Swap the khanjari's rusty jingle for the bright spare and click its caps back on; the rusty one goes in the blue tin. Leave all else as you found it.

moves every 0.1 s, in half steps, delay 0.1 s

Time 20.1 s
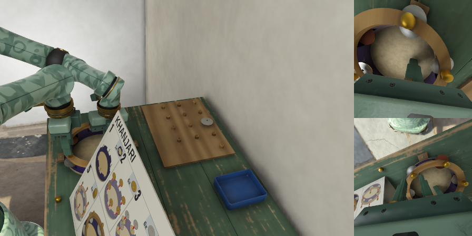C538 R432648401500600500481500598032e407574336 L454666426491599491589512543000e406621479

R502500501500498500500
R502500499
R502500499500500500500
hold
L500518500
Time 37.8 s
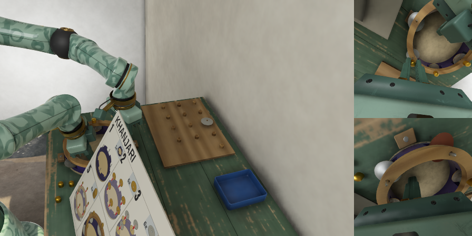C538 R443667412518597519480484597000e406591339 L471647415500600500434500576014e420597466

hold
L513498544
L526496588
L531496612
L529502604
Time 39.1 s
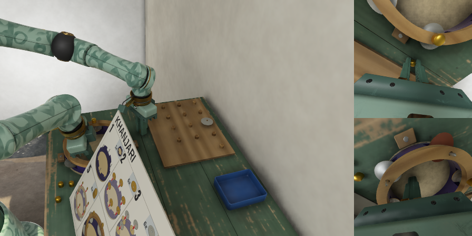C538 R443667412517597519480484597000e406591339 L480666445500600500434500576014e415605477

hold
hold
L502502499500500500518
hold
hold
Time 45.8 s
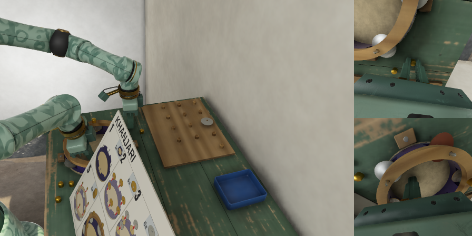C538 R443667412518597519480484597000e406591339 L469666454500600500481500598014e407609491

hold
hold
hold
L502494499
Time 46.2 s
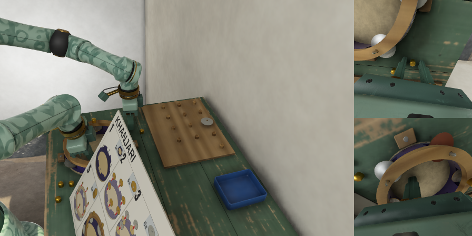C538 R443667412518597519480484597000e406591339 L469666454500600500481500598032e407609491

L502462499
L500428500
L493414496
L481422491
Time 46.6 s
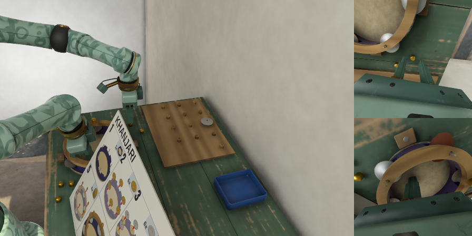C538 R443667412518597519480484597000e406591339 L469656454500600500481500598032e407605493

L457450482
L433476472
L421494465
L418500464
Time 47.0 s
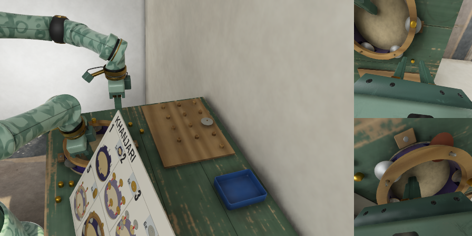C538 R443667412518597519480484597000e406591339 L458647450501600500481500598032e406599498

L416502464
L422502469
L452502479
L483502492
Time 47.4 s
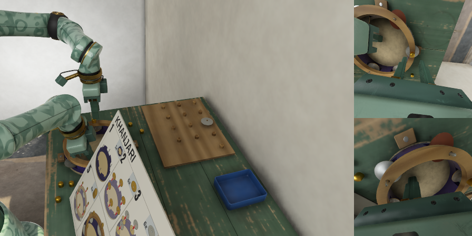C538 R443667412518597519480484597000e406591339 L442647443501600500481500598032e402598503

hold
L500500500499500502500
hold
hold
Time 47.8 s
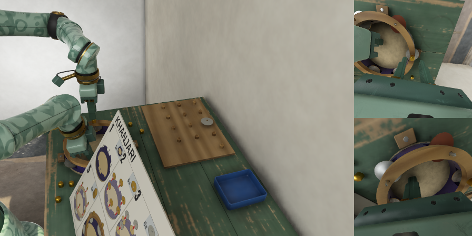C538 R443667412518597519480484597000e406591339 L441647443500600500481500598032e402598503

hold
L501524498
L501544496e496530493
L501536498e496528493
L502518499
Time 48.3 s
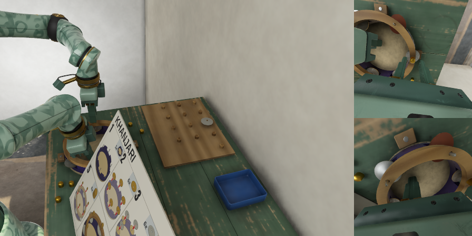C538 R443667412518597519480484597000e406591339 L441651442500600500481500598032e401601503

hold
hold
hold
L502502501500500500468
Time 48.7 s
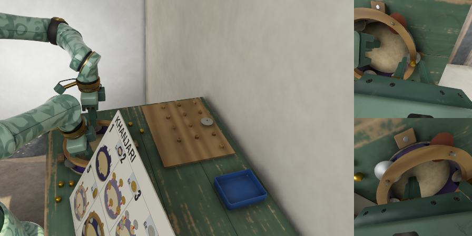C538 R443667412518597519480484597000e406591339 L441653442500600500481500598032e401603502

hold
hold
L500500500
L500496500
L500490500
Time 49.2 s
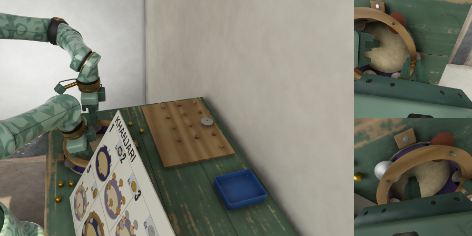C538 R443667412518597519480484597000e406591339 L441654442500600500481500598014e401603502

L500476500
L500466500
L502472499
L502486501
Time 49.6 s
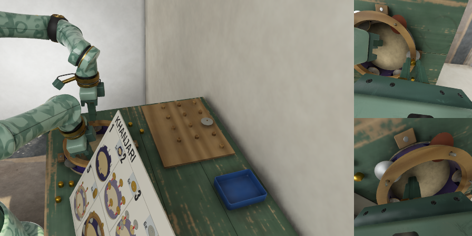C538 R443667412518597519480484597000e406591339 L441649442500600500481500598014e402600503

hold
hold
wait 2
R499506498 L466498525
R499488498 L431500550
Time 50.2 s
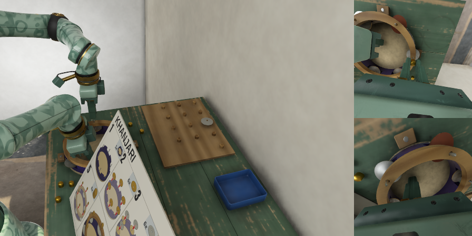C538 R443667412518597519480484597000e406591339 L441647442500600500481500598014e402599503

R498448499e503474489 L424522554
R498414499500502500540 L435550542
R498418494495510506500 L463578522
R499440490491520511500 L488592508
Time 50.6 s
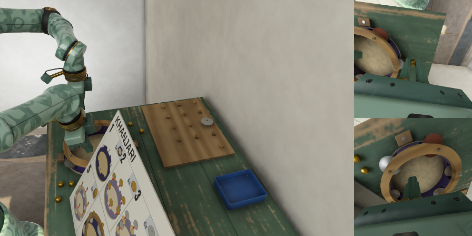C538 R443657412517597519481484597000e407586337 L428652452500600500481500598014e390598514

R498464480490526515500 L499568502
R499478467490528515500 L500532500
R499490454489528514500
R502500449489526514500
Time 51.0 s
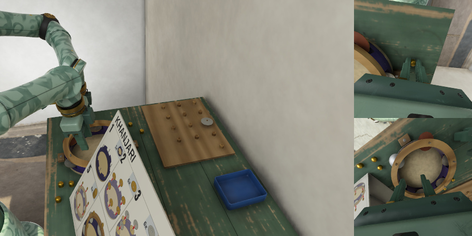C538 R443648408511599510499490599040e407578338 L426666453500600500481500598014e387604514

R502504445488526516500
R503504447490526515500
R500502466494516508500
R500500487497506503500
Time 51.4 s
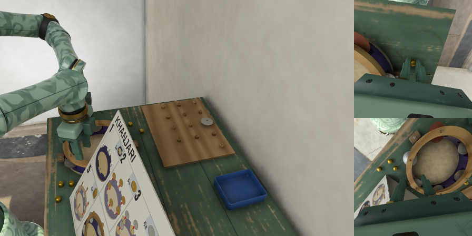C538 R443648397501600501519498598040e407577335 L426666453500600500481500598014e387604514

R499500498498500501500
hold
hold
hold
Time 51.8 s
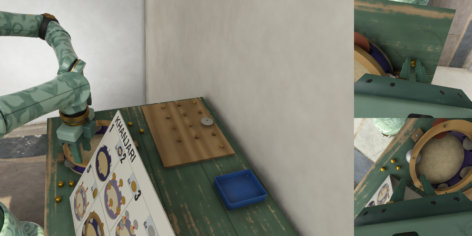C538 R443648395500600500521500598040e407577334 L426666453500600500481500598014e387604514

R496498501 L498498499
R494498502
L498498499
hold
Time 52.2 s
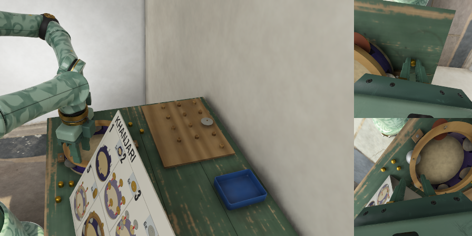C538 R443648395500600500521500598040e407577334 L426666453500600500481500598014e387604514

hold
L500500500500500500518
hold
hold
hold
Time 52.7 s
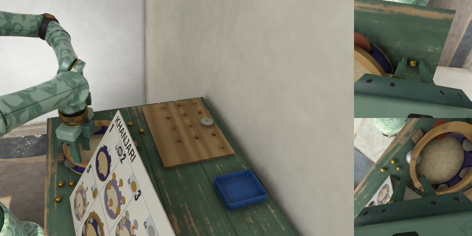C538 R443648395500600500521500598040e407577334 L426666453500600500481500598032e387604514

L498496501
R499512498 L498468501
R500528500 L500432500
R498536501 L498416499
R498538501 L491420498
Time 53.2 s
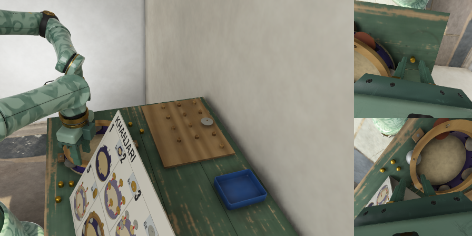C538 R443650395500600500521500598040e407578335 L426662453500600500481500598032e388601515

R498528501 L468444499
R500516500 L446470495
R500506500 L453488495
hold
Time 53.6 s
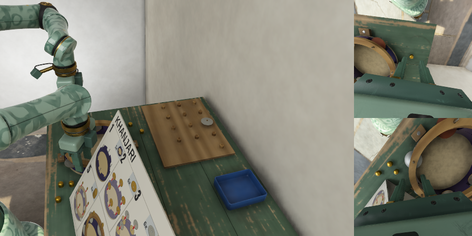C538 R443657396500600500521500598040e407582336 L420647452501600500481500598032e387595517

L496500499
R499500498500500500460
R498498499
L498498501
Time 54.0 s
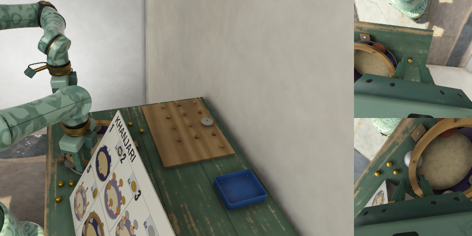C538 R443657395500600500521500598020e407582335 L418647452500600500481500598032e386594517

hold
hold
R500494500
R500488500
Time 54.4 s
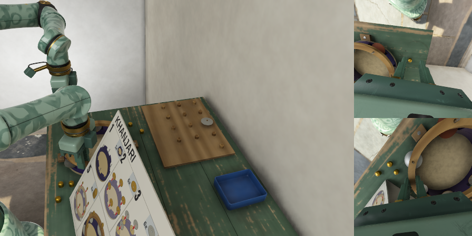C538 R443657395500600500521500598015e407582335 L417647452500600500481500598032e386594518

hold
hold
hold
R500480500
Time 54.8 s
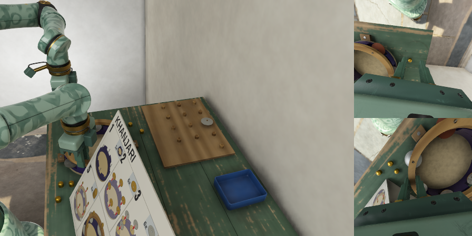C538 R443656395500600500521500598015e407581335 L417647452500600500481500598032e386594518

R498462501 L499500498500502500526
R498450499 L502498491500516500500
R498442499500502500500 L503498482500530500500
R500422500500510500500 L506500477500536500500
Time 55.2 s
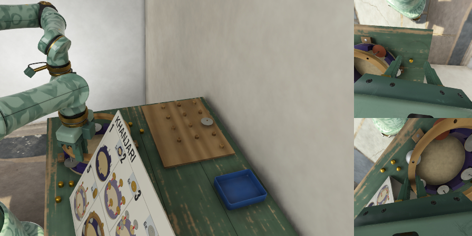C538 R443648395500600500521500598015e407577334 L418647451500600500488500599058e387595517

R498404501500520500500 L506500477500536500500
R498394501500526500500 L504500478500536500500
R498394501501526502500e492450500 L504500480499536498500
R500394500501526502500e488448502 L506500477499536498500
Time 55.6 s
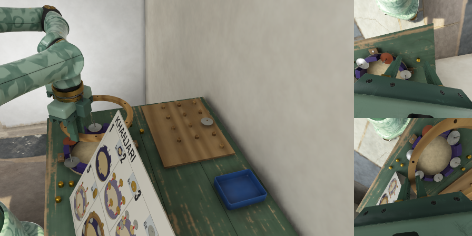C538 R443628395500600500536500593015e406566334 L419647446500600500515500599058e391597513

R499396498500526500500e485442506 L506498477500536500500
R499394498500528500500e482442510 L504498478500536500500e517516480
R501396498500530500500 L504500480500536500500e515518481
R505402496500530500500 L506500479500536500500
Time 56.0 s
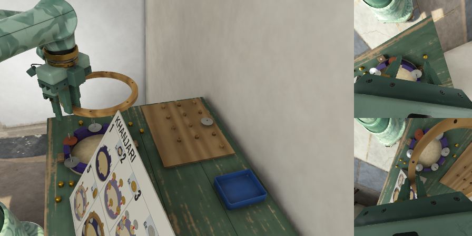C538 R443608395500600500552500586015e403554335 L420647442500600500538500592058e395600509

R514410492500528500500 L506498477500536500500
R535432477500526500500 L504500478499536498500
R552454466500522500500 L504500480499536498500
R540478473500512500500 L506500479500536500500
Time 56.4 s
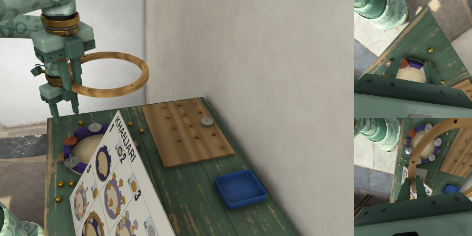C538 R448588392500600500570500571015e399545339 L422647437500600500564500577058e398602505

L506498479500536500500
L504498478500536500500
R498496501501500498500 L504498478499536498500
L506500477499536498500e510518478
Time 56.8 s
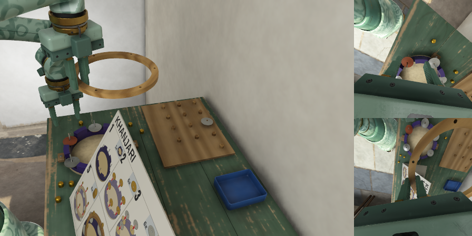C538 R452587389500600500573501569015e399545342 L423647432500600500582500557058e402604501

L506500479500536500500
L506500479500536500500
L504500480500536500500
L504500478498536501500
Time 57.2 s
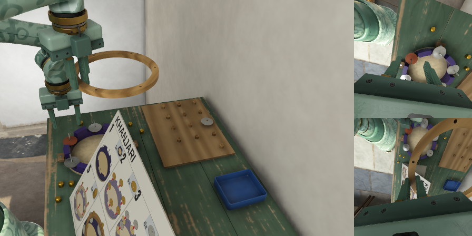C538 R452587389500600500573500569015e399545342 L424647428500600500593500536058e404607496

L504504480499534498500
L502532487499522498500
L501558496e478552490
L498546501
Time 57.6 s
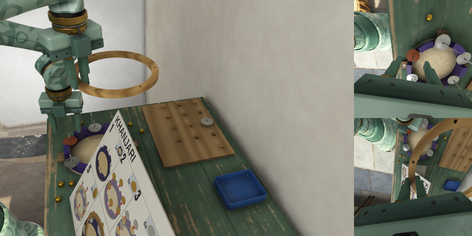C538 R452587389500600500573500569015e399545342 L425650424500600500599500514058e405610492

hold
hold
hold
hold
L500500500
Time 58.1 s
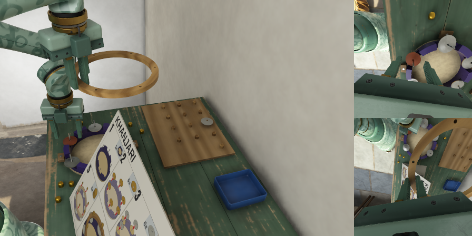C538 R452587389500600500573500569015e399545342 L425656425500600500599500513058e402616492

hold
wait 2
L499512498
L499522496
L499520496
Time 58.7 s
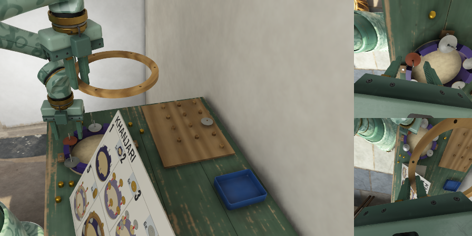C538 R452587389500600500573500569015e399545342 L425658424500600500599500513058e402616492

L499510498
hold
hold
hold
L498500501500500500475
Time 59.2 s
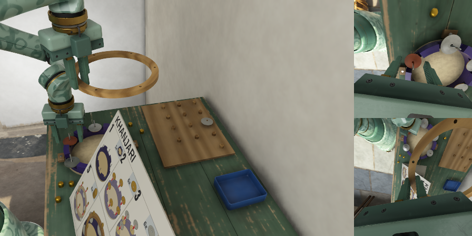C538 R452587389500600500573500569015e399545342 L425660424500600500599500513058e401618491

hold
hold
hold
L499496498
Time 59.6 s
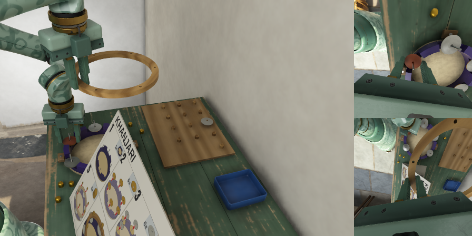C538 R452587389500600500573500569015e399545342 L425660424500600500599500513042e401618491

L499494498
L498486501
L498474501
L500474500
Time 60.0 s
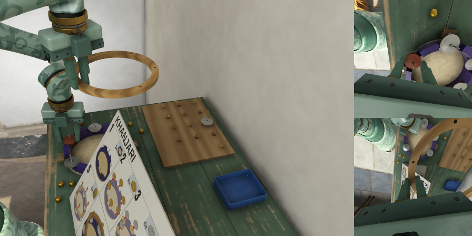C538 R452587389500600500573500569015e399545342 L425658424500600500599500513042e402617491

hold
hold
L498500501
hold
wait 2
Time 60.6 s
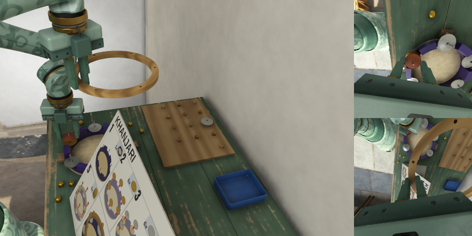C538 R452587389500600500573500569015e399545342 L425655424500600500599500513042e403615491

L500456500
L506420505e525444507
L533434526495490497500e506460521
L562474548490480495500e479494533
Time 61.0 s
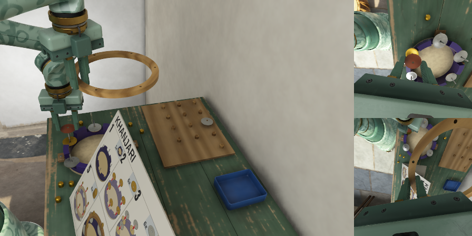C538 R452587389500600500573500569015e399545342 L427645425501600499599500514042e406609492

L580496564488474493500e469510536
L584500565489474493500e471510529
L585500562489474491500e477510519
L588498557489474491500e484510511
